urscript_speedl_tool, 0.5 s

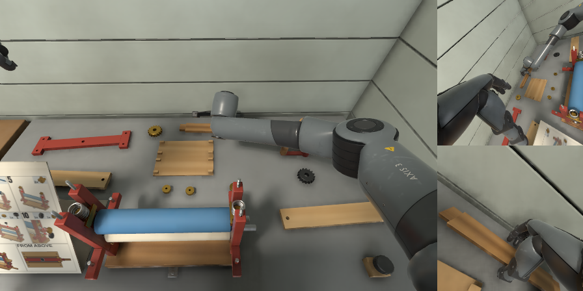R 5 584 578, 0 100 0, 3 0 100, 59, tips 17 9 124, 27 84 125, 6 84 124, -16 85 121. L -349 156 243, 1 100 1, -57 1 -82, 96, tips 17 13 122, 29 -106 123, 6 -107 125, -18 -107 121. Base. Head 0 50. Camera 600, 0 77 64, 100 0 0

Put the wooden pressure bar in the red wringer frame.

speedl(in_tool([0.000, -0.002, 0.002, 0.00, 0.00, 0.00]), a=5) # right
rq_move(168) # right
set_thumb([-0.001, 0.025, 0.000]) # right
set_index([-0.003, -0.030, 0.000]) # right
set_middle([0.000, -0.029, 0.000]) # right
set_ring([0.003, -0.029, 0.000]) # right
speedl(in_tool([0.000, 0.000, 0.000, 0.00, 0.00, 0.00]), a=5) # left
rq_move(0) # left
set_thumb([0.000, 0.000, 0.000]) # left
set_index([0.000, 0.000, 0.000]) # left
set_middle([0.000, 0.000, 0.000]) # left
set_ring([0.000, 0.000, 0.000]) # left
set_base([0.000, 0.000, 0.000])
set_head([0.00, 0.00])
